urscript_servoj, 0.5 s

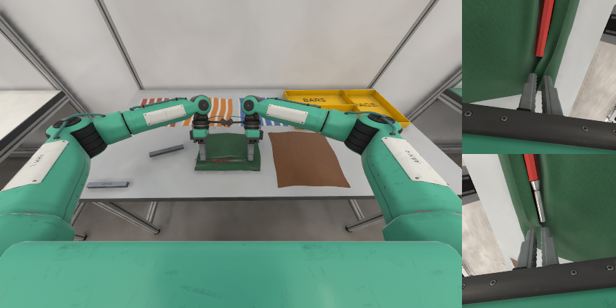R joints 77 24 -89 83 109 -101 -29, 523 -82 828, -57 1 -82, 82 0 -57, 8. L joints 76 28 -88 85 108 -103 -30, 522 117 829, -57 -1 -82, -82 -1 57, 9. Torso joints 568. Base. Head 0 52. Camera 132 0 1352, 61 0 -79, 0 -100 0
servoj([1.3442, 0.4113, -1.5601, 1.4478, 1.8994, -1.7633, -0.5012]) # right
rq_move(237) # right
servoj([1.3295, 0.4867, -1.5344, 1.4871, 1.8818, -1.7907, -0.5172]) # left
rq_move(234) # left
set_torso([0.568])
set_base([0.000, 0.000, 0.0000])
set_head([0.0000, 0.9061])

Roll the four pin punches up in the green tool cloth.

servoj([1.3639, 0.4111, -1.5812, 1.4493, 1.8697, -1.7256, -0.5121]) # right
rq_move(207) # right
servoj([1.3353, 0.4867, -1.5354, 1.4856, 1.8379, -1.7638, -0.5281]) # left
rq_move(209) # left
set_base([0.000, 0.000, 0.0001])
set_head([0.0013, 0.9061])
